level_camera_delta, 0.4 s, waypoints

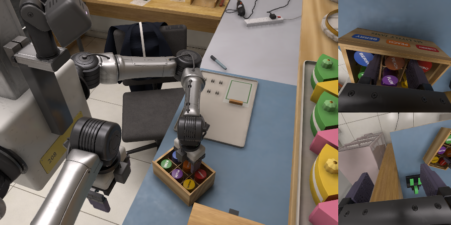R -147 574 334, 0 100 0, 34 0 94, 94. L 45 803 555, 0 100 0, 68 0 -73, 52. Camera 877, -2 71 70, 100 3 0

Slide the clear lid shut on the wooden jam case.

R500500500 L511459515501499500480
